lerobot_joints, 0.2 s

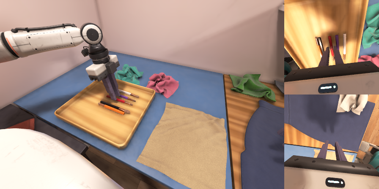R joints 119 40 -108 96 112 -90 -44, 467 -199 110, 0 0 -100, -99 -12 0, 28. L joints 117 76 -114 107 105 -85 -53, 411 357 35, 2 -18 -98, 99 12 0, 18. Torso joints 202. Base. Head 32 42. Camera 141 44 397, 63 39 -67, 53 -85 0
{"right_j1.pos": 119.3, "right_j2.pos": 40.1, "right_j3.pos": -107.6, "right_j4.pos": 96.4, "right_j5.pos": 112.0, "right_j6.pos": -89.7, "right_j7.pos": -44.1, "right_grip.pos": 22, "left_j1.pos": 117.4, "left_j2.pos": 75.9, "left_j3.pos": -113.6, "left_j4.pos": 107.4, "left_j5.pos": 105.4, "left_j6.pos": -84.7, "left_j7.pos": -53.1, "left_grip.pos": 14, "t1.pos": 201.6, "forward.pos": 0.0, "left.pos": 0.0, "turn_left.pos": 0.0, "pan.pos": 32.0, "tilt.pos": 42.0}

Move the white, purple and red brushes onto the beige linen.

{"right_j1.pos": 119.2, "right_j2.pos": 40.1, "right_j3.pos": -107.7, "right_j4.pos": 96.5, "right_j5.pos": 111.9, "right_j6.pos": -89.6, "right_j7.pos": -44.1, "right_grip.pos": 22, "left_j1.pos": 120.7, "left_j2.pos": 71.8, "left_j3.pos": -116.1, "left_j4.pos": 106.4, "left_j5.pos": 104.7, "left_j6.pos": -86.3, "left_j7.pos": -50.7, "left_grip.pos": 46, "t1.pos": 202.7, "forward.pos": 0.0, "left.pos": 0.0, "turn_left.pos": 0.0, "pan.pos": 32.1, "tilt.pos": 42.0}
